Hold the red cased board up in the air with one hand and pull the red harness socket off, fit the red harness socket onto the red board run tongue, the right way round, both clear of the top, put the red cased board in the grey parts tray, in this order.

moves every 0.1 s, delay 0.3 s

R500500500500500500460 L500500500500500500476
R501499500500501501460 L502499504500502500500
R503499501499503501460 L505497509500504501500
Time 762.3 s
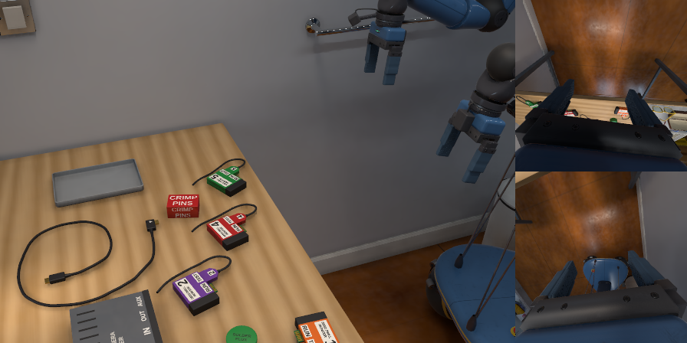C534 R577650576492599487473510596094e651618611 L603661490475597493524499403094e690630515

R507498502498503503500 L510494519501508501500
R510495504498502506468 L515491531501512501500
R514494505497500509500 L519489538501515502500
R516493505496500510500 L520488541501517503500
R518493505496500511500 L521488542501518503500
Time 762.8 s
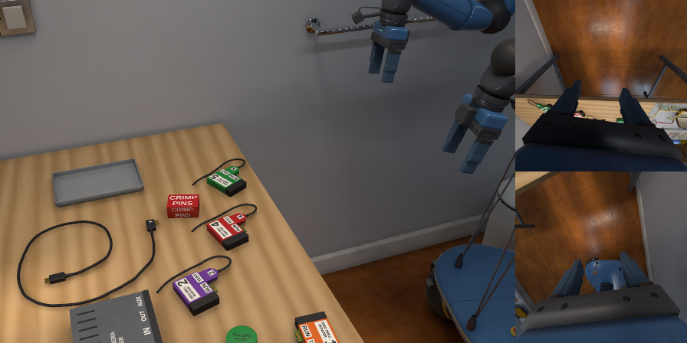C534 R578649577488598486475511596060e654620612 L605659496474596496515500401070e693630517

R518493505496501512500 L521488542502518502500
R518492505496501512500 L520488542502518502500
R517492505496501511500 L520488542502518502500
R517492506496502511500 L521488543502519502500
R518492506496502511500 L522488543501519502500
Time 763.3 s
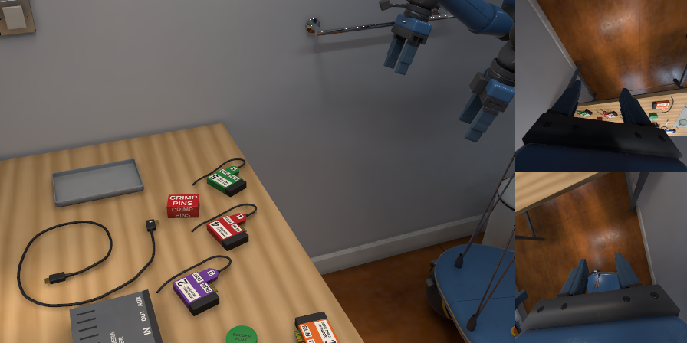C534 R588645580468592479474513596050e670627618 L617653519470595507482502402070e705631520

R519492506495502512500 L521488543501518502500
R518492506495502512500 L521488543502518502500
R518492506496502511500 L522488543502518502500
R518491505496502511500 L522488542502518502500
R518491505496502512500 L521488542502518502500
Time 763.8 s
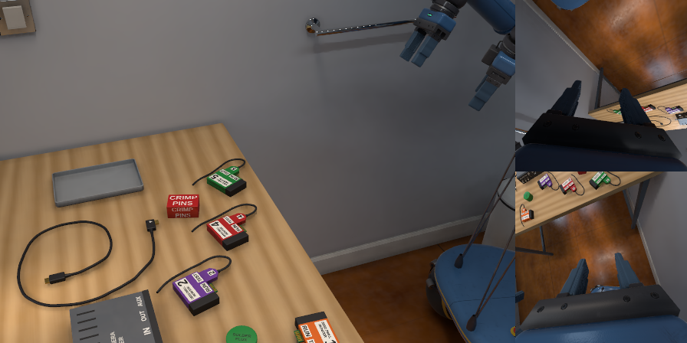C534 R596641582450582474474515595050e690631625 L627647540470594518453502412070e714631519

R518492506496502512500 L521488543502518502500
R517492506496501510500 L521488542502517502500
R514493505496501508500 L520489540502517501500
R510495504497501507500 L516491532501514501500
R506497502 L510494521501509501500
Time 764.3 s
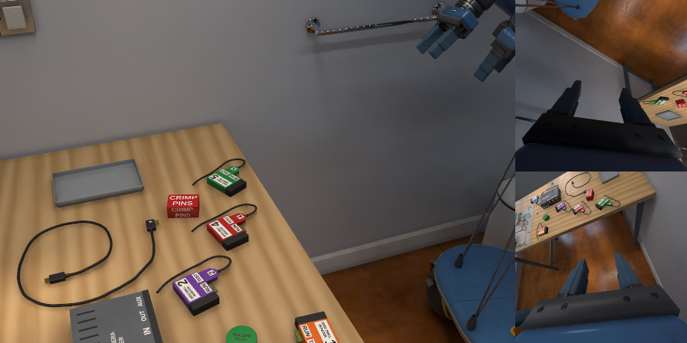C534 R608636586431566470474516595050e711630636 L641640566474592531424500435070e714631517

R503498501499500502500 L505497511501505500500
hold
hold
hold
hold
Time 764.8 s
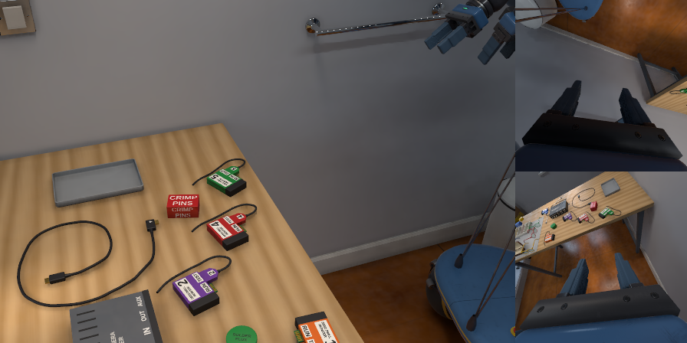C534 R612633587425558468474518595050e722626642 L647636578479591536413500451070e710631518

hold
B503500500
B506500500
L499500500 B509501501
B511501501
B514501501
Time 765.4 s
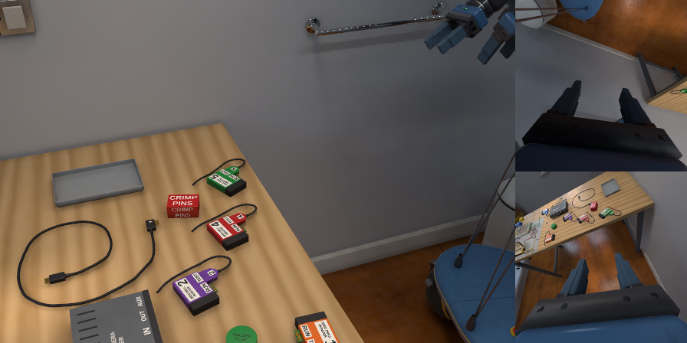C534 R611633587425558468473518595050e721626642 L647636578479591537413500451070e709631518

B516501501
B519502501
B521502501
B523502501
B526502502
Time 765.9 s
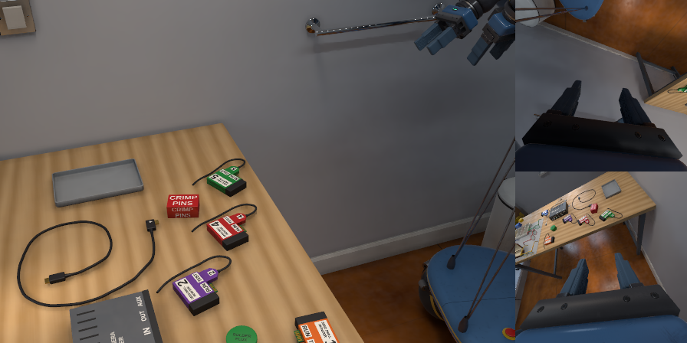C534 R604634585425558468473518595050e715626641 L639636576479591537413500450070e703631517

B529502502
B530502502
B532502502
B534502502
B536503502
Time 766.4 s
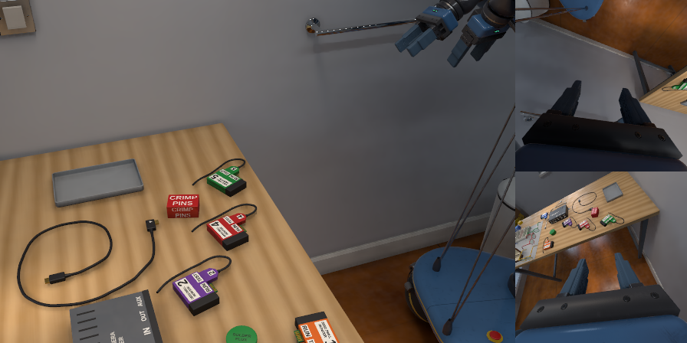C534 R590633582425558467473518595050e701626638 L625636573479591536414500450070e690631514

B538503502
B539503502
B540503503
B541503503
R500500500 B543503502
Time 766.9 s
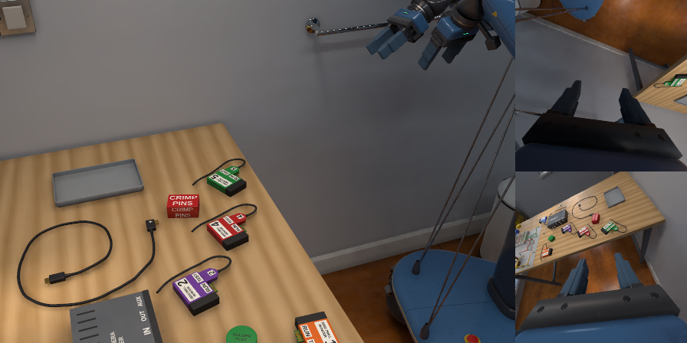C534 R572633578426558467472518594050e681626635 L608636569479591536414500449070e672631510

B544503502
B544504503
B545504503
B545503503
B546503503
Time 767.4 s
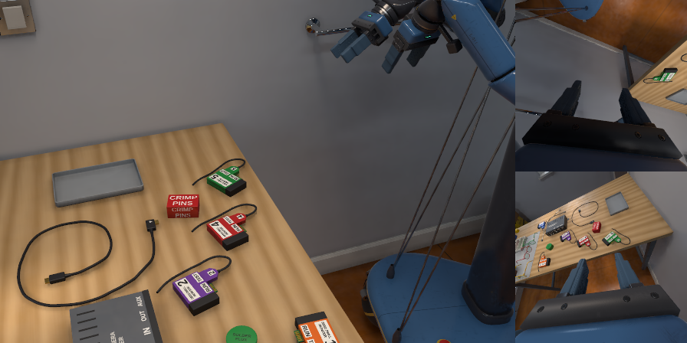C534 R547634572426558466471518594050e658626630 L583636563478591536414500448070e649631506

B545504503
B545504502
B545503502
B545503503
B544503503
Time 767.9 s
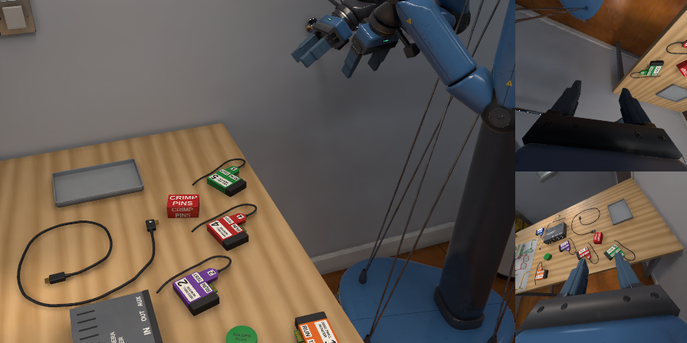C534 R522634565426558465470518594050e633626624 L558636557478591536415500447070e625631500

B544503503
B543503503
B541504502
B540503502
B539503502
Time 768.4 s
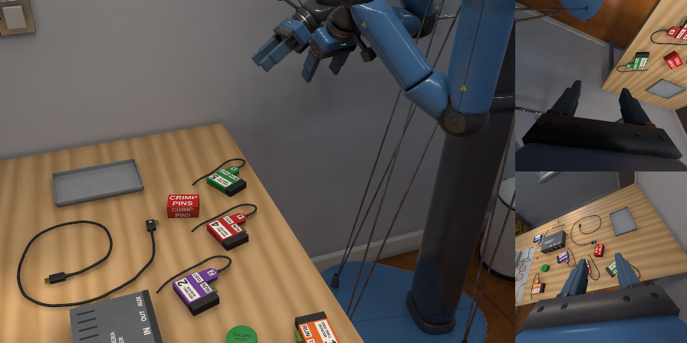C534 R498634558427558464469518593050e608626619 L534636551478591536416500446070e602631495

B537503502
B536503502
B534502503
B532502502
B530502502
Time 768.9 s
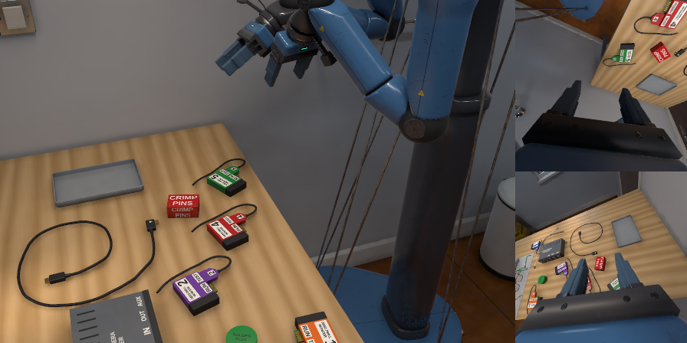C534 R477634552427558464468518593050e586626614 L513636545477591535416500446070e581631489

B527502502
B525502501
B523502501
B521502501
B518502501
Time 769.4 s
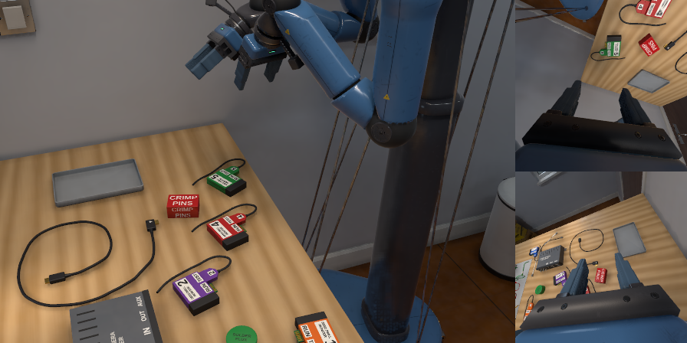C534 R460634547427558463467518593050e568626610 L496636540477591535416500445070e565631485

B516501501
B513501501
B510501501
B508501501
B505500500
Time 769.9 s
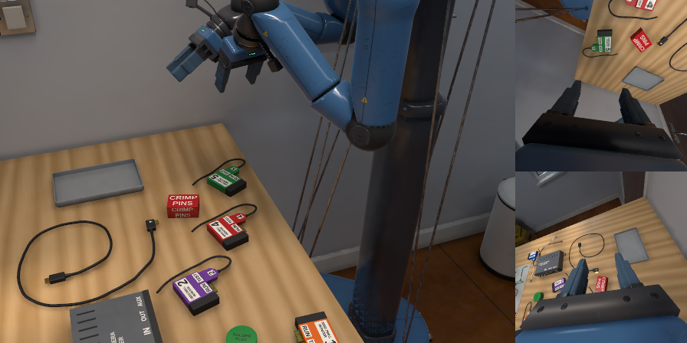C534 R450634544427558463467518593050e557626607 L486636537477591535417500445070e554631482

hold
hold
hold
R501500500 L501500500
R500504500e500504500 L500504500e500504500
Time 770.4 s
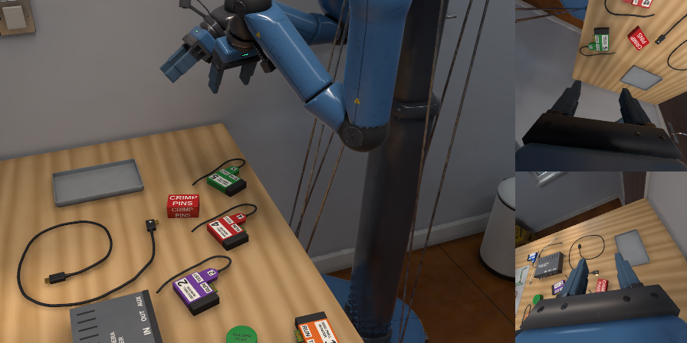C534 R448634543428558463467518593050e554626606 L484636536477591535417500445070e551631481

R499510500e500511500 L499510500e500510500
R499516500e500517500 L499516500e499517500
R500520500e500520500 L500520500e500520500
R500524500e501520501 L500524500e503521498
R500525500e502519501 L500525500e504520498
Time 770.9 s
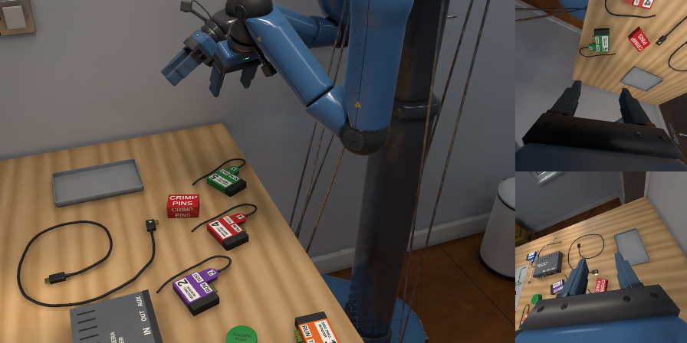C534 R448637543427558463467518593050e554628606 L484639537477591535417500445070e551633481

R501522500e501519501 L501522500e502520499
R501520500e500520500 L501520500e501520500
R500518500e499520500 L500518500e499520500
R499519500e499520500 L500519500e500520500
R500520500e500520500 L500520500e500520500
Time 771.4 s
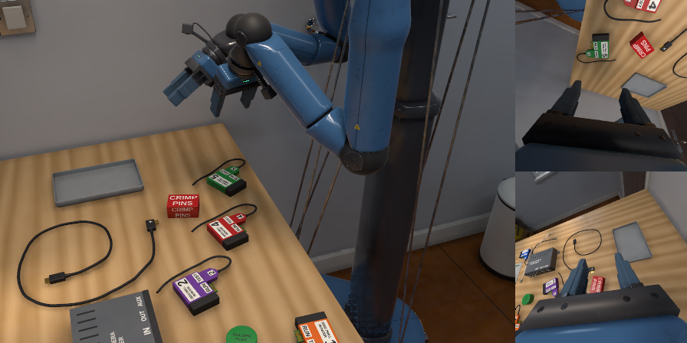C534 R448650543427558463467518593050e555639606 L484652537477591535417500445070e552644481

R500519500e500521500 L500520500e500520500
R500519500e499520500 L500519499e500520500
R500519500e500520500 L500519499e500520500
R500520500e500520500 L500520500e500520500
R500520500e500520500 L500520501e500520500
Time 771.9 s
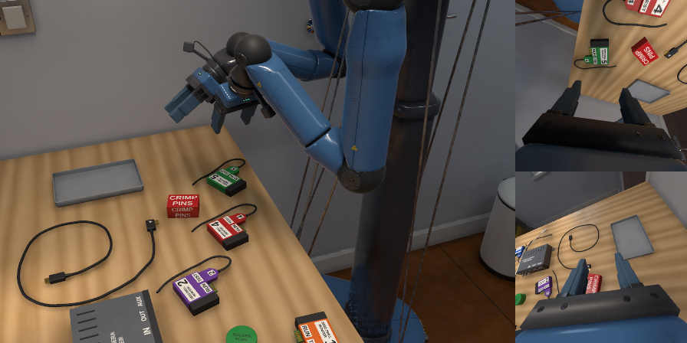C534 R448661543427558463467518593050e555650606 L484663537477591535417500445070e552656481

R500519500e500520500 L500519500e499520501
R500519500e500521500 L500519500e499520501
R500520500e500521500 L500520500e500520500
R500518500e499520500 L500518500e499520501
R501514500e498521499 L500514500e497520502
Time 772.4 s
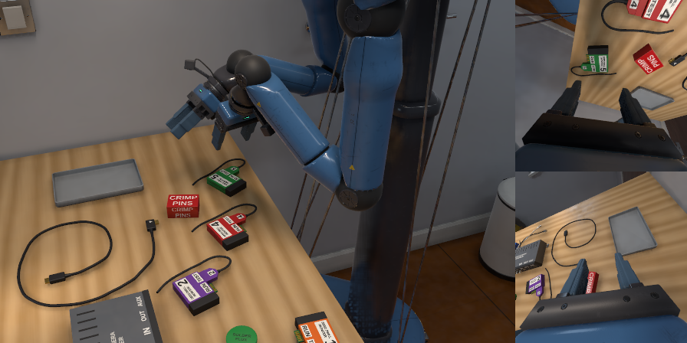C534 R448672543427558463467518593050e554661606 L484674536477591535417500445070e552667481

R500508500e498515499 L500508500e496515502
R500503500 L500503500
hold
hold
hold
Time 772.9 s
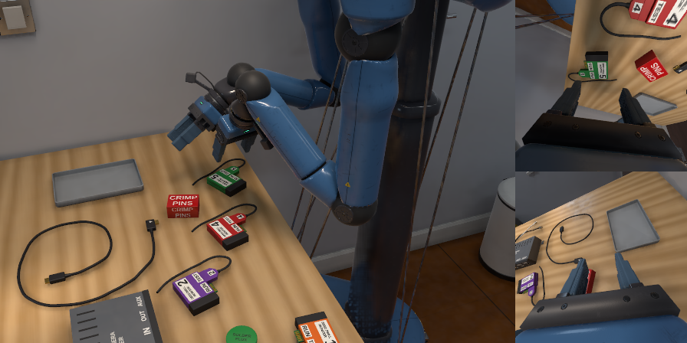C534 R448679543427558463467518593050e554672606 L484682536477591535417500445070e551677481

hold
R499500500 L500502493
L500505484
R498499501500501499500 L500508471
R496499501500502498500 L500511460500499500500
R494498502500502498500 L501513455
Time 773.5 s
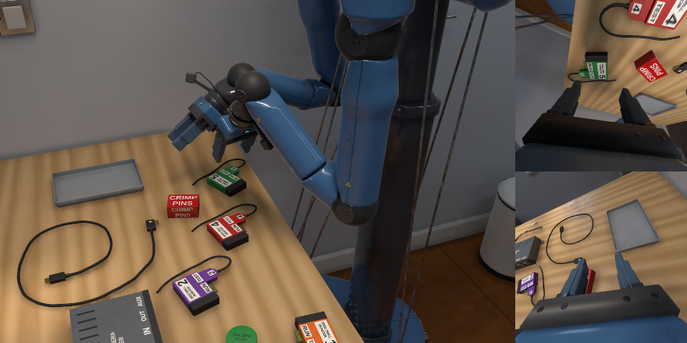C534 R448679543427558463467518593050e554672606 L484682536477591535417500445070e551677481

R493498502500502498500 L501514454
R493498503500502497500 L504513454
R492498503500502497500 L508512455499499500500
R492498503500502497500 L512512455
R493498503500502497500 L514512457
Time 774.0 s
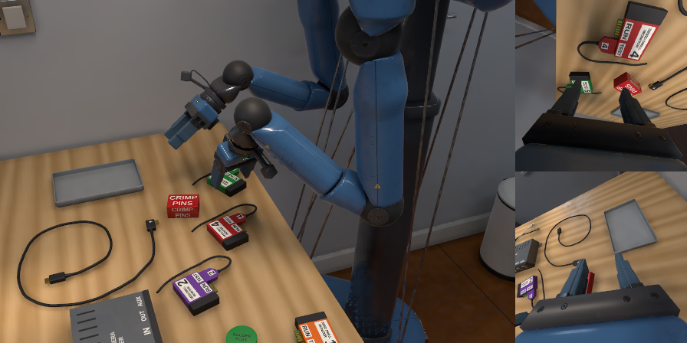C534 R445678544428560465470519594050e551673603 L484688514477591535417501444070e565675480

R495498503500502498500 L513515465499499500500
R496499501500502498500 L509518475
R497499501 L505517487
R498499501 L501513497
L500507501
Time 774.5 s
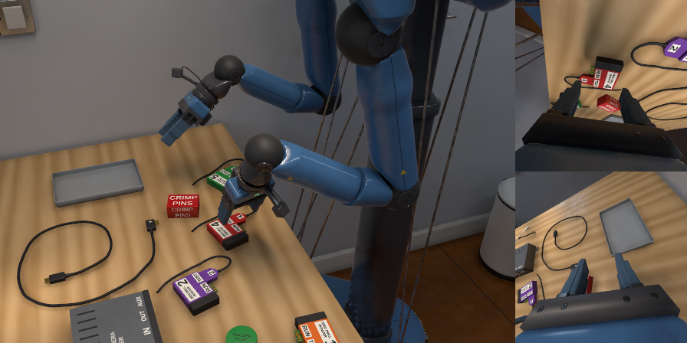C534 R442677546430564467475521595050e546675599 L490695491476591535418501443070e575673491

L500503501
R500500500
hold
hold
L500505496
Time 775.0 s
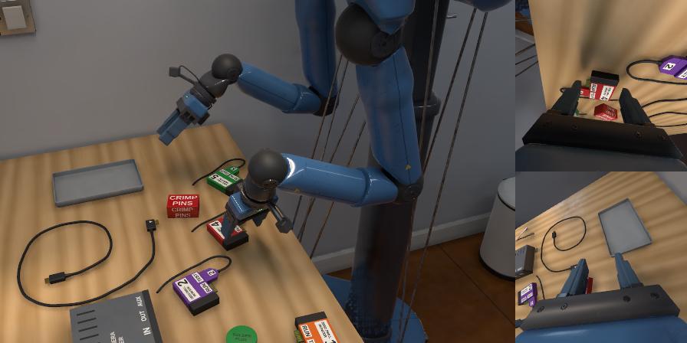C534 R441677546431565468476521595050e544675598 L491701488476591535418500443070e577672494

L499512493500500501500
L497519498
L495523504500500500460
L495519505500500500460
L496512504500499500460
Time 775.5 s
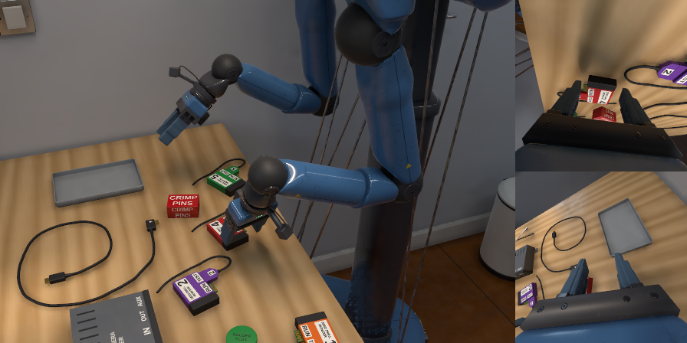C534 R440677546431565468476521595050e545675598 L491704487476591535418500443070e577672495

L498506503500499500460
L500505501500500500490
L500505501500500500490
L500505501500500500490
hold
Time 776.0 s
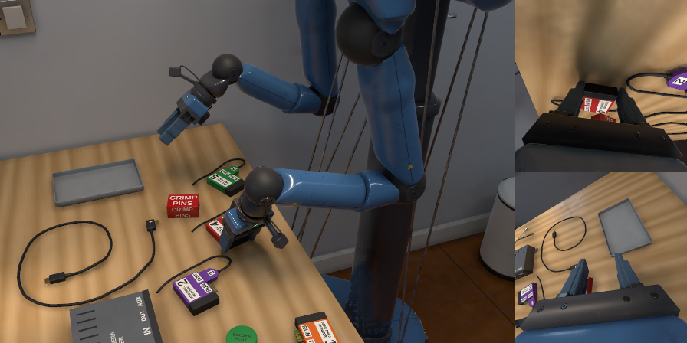C534 R441677546431565468476521595050e545675598 L489711489475590535418500442059e578671493

hold
hold
hold
hold
L500505501500500499510
L500505501500500499507
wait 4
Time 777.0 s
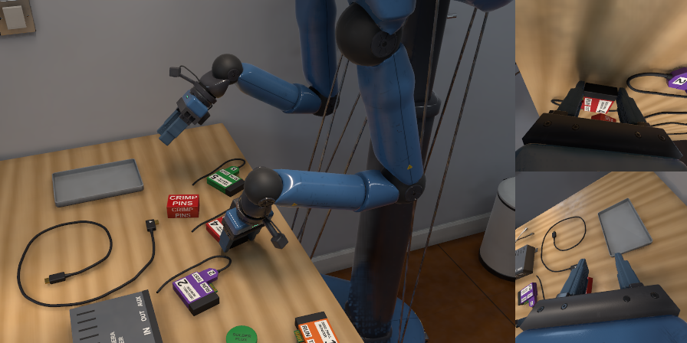C534 R441677546431565468476521595050e545675598 L489711489475590535418500443059e577671493

hold
L500499500
L499499500500500500460
L499499500500500500460
L500500500500500500460
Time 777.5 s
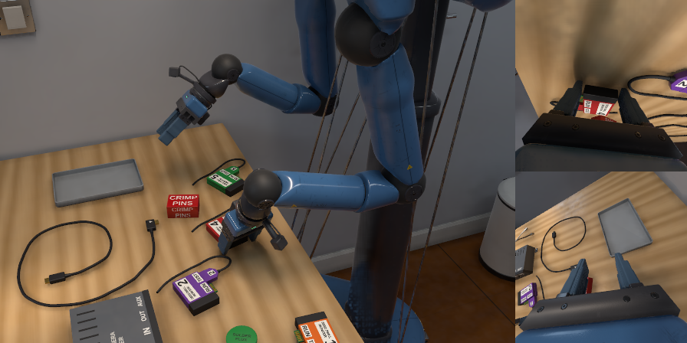C534 R440677546431565468476521595050e544675598 L489712489476591535418500443066e578671493

hold
L500500500499500500490
L500500500499500500490
L500500500500500500490
hold
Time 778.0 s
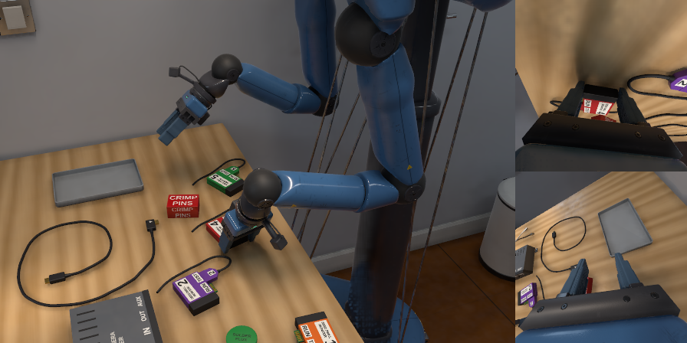C534 R440677546431565468476521595050e545675598 L488712489476590535418500443059e577671493

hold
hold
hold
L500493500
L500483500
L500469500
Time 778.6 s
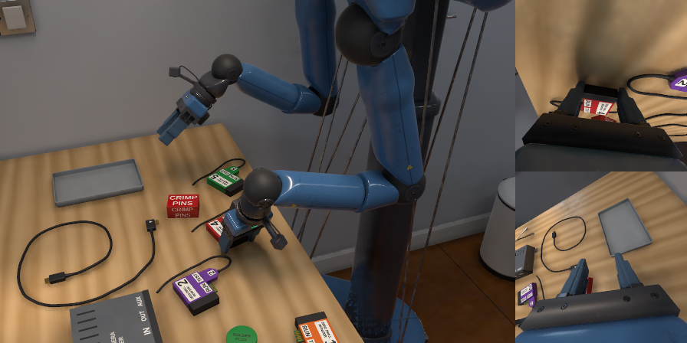C534 R441677546431565468476521595050e545675598 L488712489476591535418500443059e577671493

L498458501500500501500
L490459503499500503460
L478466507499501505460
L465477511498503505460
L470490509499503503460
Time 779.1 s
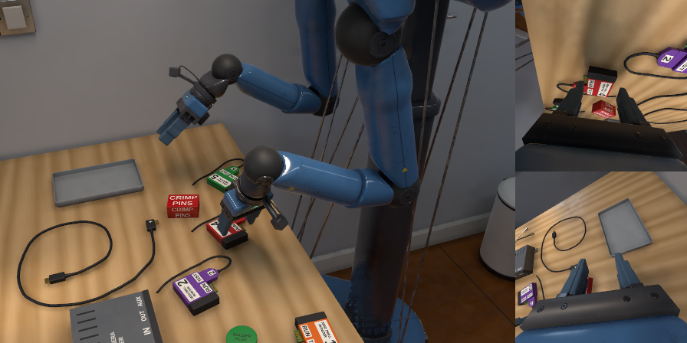C534 R441677546431565468476521595050e545675598 L487697489474590534418498442057e574673492

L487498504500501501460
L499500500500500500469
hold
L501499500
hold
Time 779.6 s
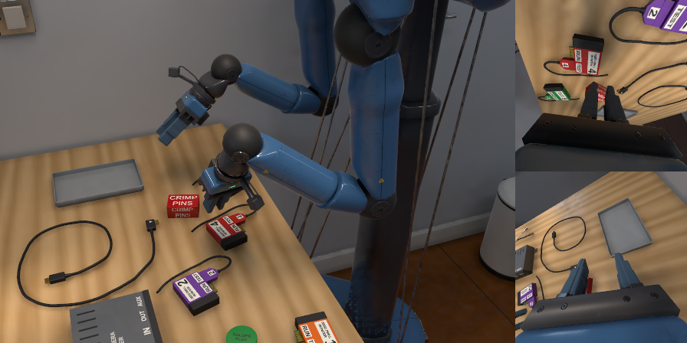C534 R440677546431565468476521595050e545675598 L476689493470590533417493445010e561676486

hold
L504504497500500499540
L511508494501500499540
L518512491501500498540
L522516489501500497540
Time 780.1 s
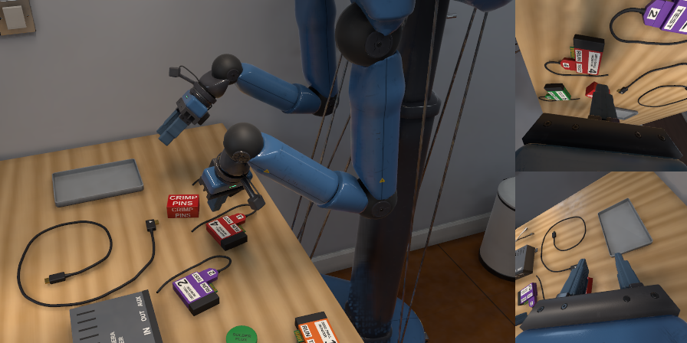C534 R440677546431565468476521595050e545675598 L476689493470590533417493445000e561676486

L523518488501500497540
L522517488501500497540
L517513490500500497527
L511509494500500498500
L506505497
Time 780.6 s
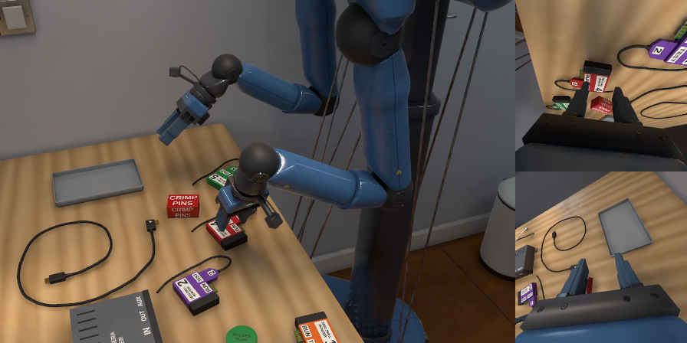C534 R441677546431565468476521595050e545675598 L487697487475590535416498445051e570674491

L503502498
hold
hold
L500500500
hold
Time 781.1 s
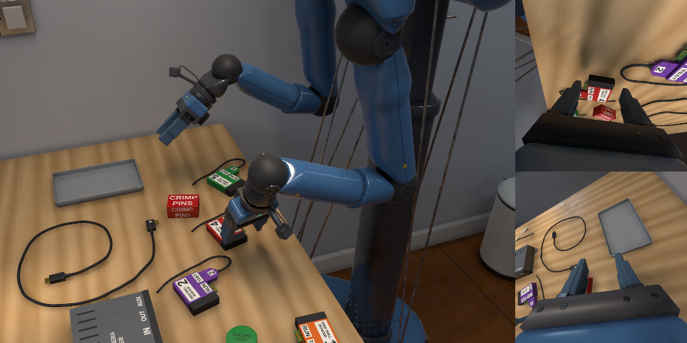C534 R441677546431565468476521595050e545675598 L491701485477591535416500445071e574672495

L500501500
L498506502
L496512505
L494518508
L494522510
L495519508
L497513505
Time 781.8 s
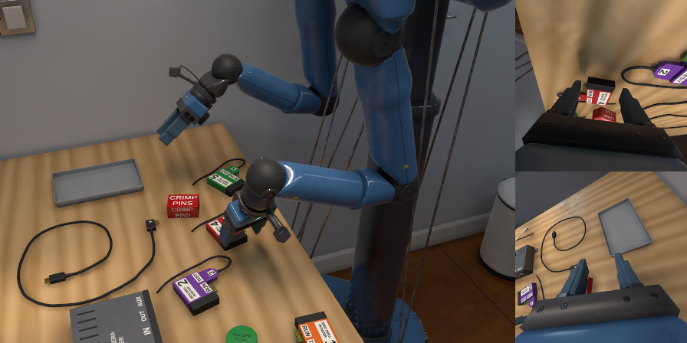C534 R441677546431565468476521595050e545675598 L490704486477591535416500445071e575672495

L499506502
hold
hold
L500500500500500500460
L500500500500500500460
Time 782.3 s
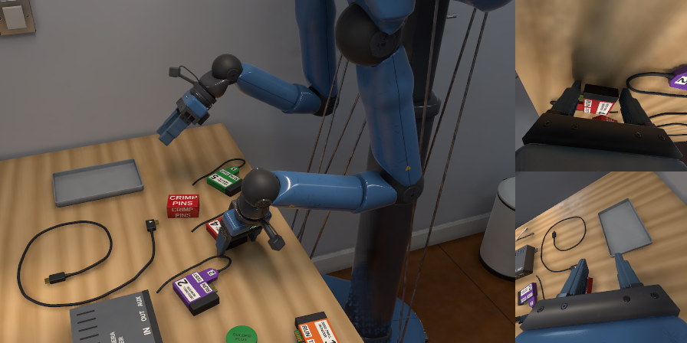C534 R441677546431565468476521595050e545675598 L488712489477591535416500445071e577672493

L500500500500500500460
hold
L500499500500500500460
L500499500500500500490
L500500500500500500490
L500500500500500500490
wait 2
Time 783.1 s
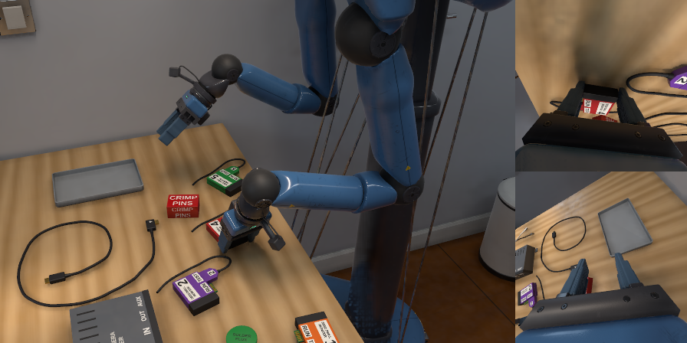C534 R440677546431565468476521595050e545675598 L488712489477591535416500445059e577672493

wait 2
L500496500
L500492500
L500488500
L500483501
L499471501
L496462501
L485464504500501502500
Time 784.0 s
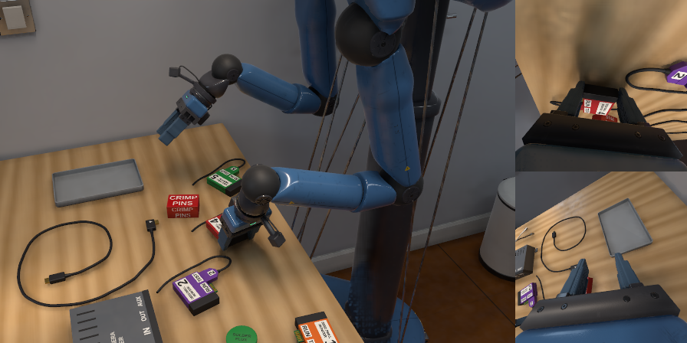C534 R440677546431565468476521595050e545675598 L488709489477591535416500445059e576672492

L473471508499502505500
L462480512498503506500
L454487515497504505500
L451490516497504504500
L450491516497505503500
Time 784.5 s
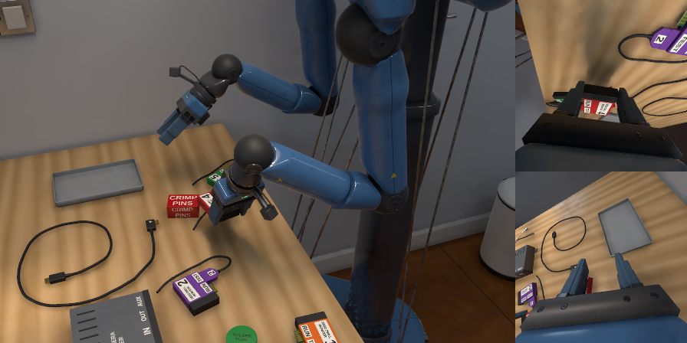C534 R441677546431565468476521595050e545675598 L482692491474590534416496446059e566675488

L451491515497505503500
L451491515496505503500
L451491516496505502500
L452491516496505501500
L452492515496506500500
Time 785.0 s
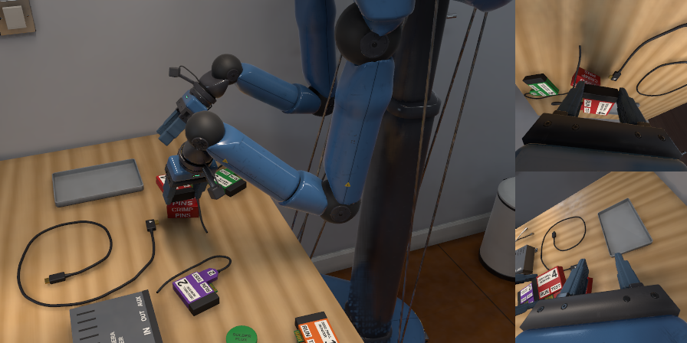C534 R440677546431565468476521595050e545675598 L455686499471591531412487454059e539677483

R499500500 L452492514495506499500
R495500498 L452492514495506497500
R488500495 L453492515495506496500
R477501491500499500500 L455492514495506497500
R468502488 L458492512495505498500
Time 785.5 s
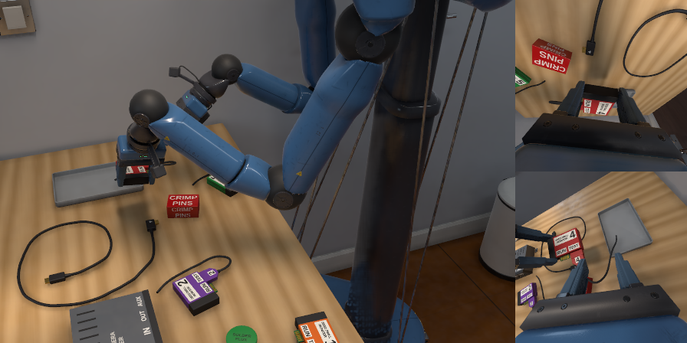C534 R440677546431565468476521595050e544675598 L428682508474593525408483465059e511669487

R464502487501499500500 L468494508497503499500
R466502487 L480497505499502500500
R475501490500499500500 L492499502
R486500494 L499499500
R494499497500500500500 L501499500500500501500
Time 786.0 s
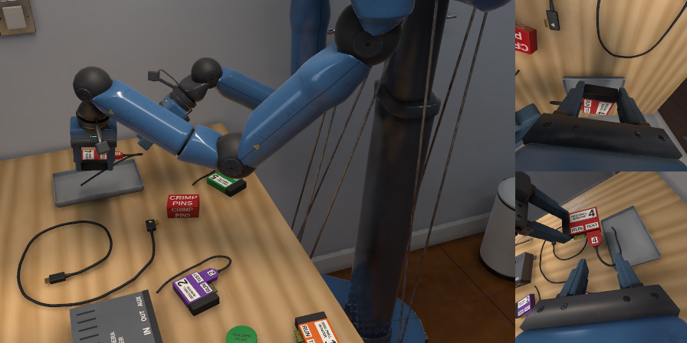C534 R426678541431565468475520595050e531677591 L405678516482596519404487476059e488654493

L501499500
hold
hold
hold
R496504499
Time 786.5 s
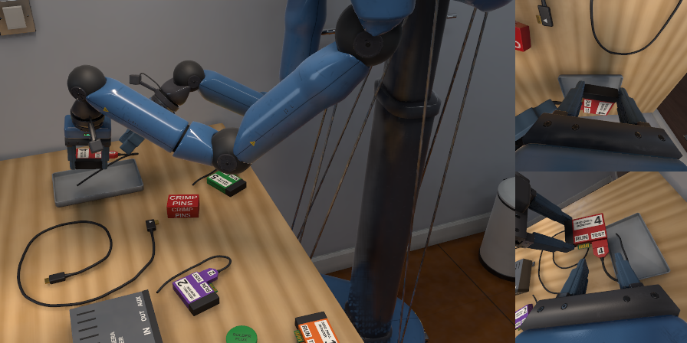C534 R419679538432565467474520594050e523677587 L403678516481596519404486476059e487653493

R492508497
R488510495501499500500
R488511495
R490510496
R493507497500500500460
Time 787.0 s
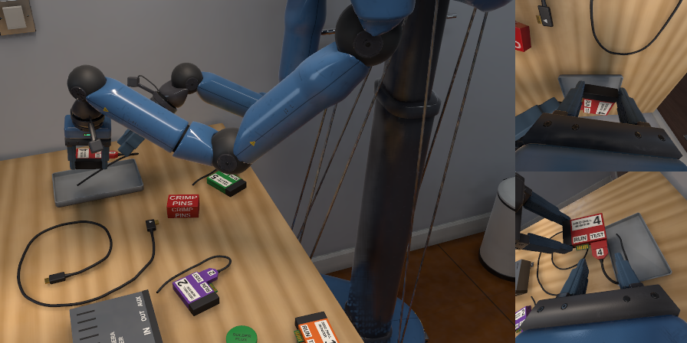C534 R417680537432565467474520594050e522677587 L403678516481596519404486476059e487653493

R496503498500500500460
R499501499500500501460
hold
R501500500500500500460
R500499500500500500468
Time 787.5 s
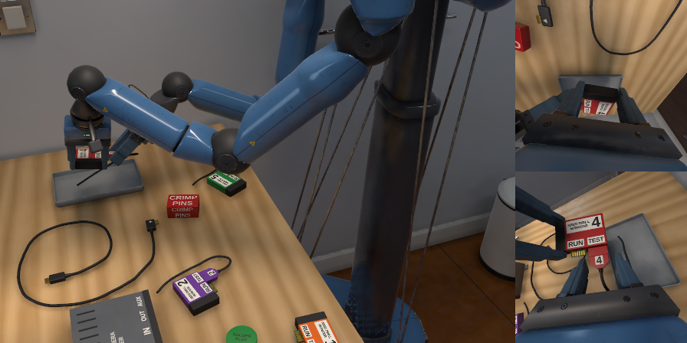C534 R412685535432566467473519594050e519676585 L403678516481596519404486476059e487653493

hold
hold
hold
hold
R500500501
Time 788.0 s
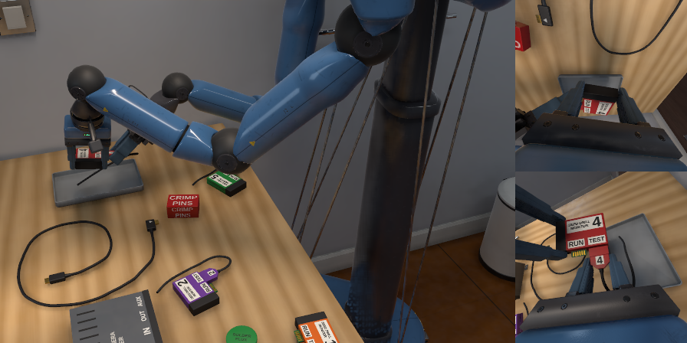C534 R412685535432565467473519594031e519677585 L403678516481596519404486476059e487653493

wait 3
R504500501
R508500502
R512501503
R514501504
R514502504500500499500
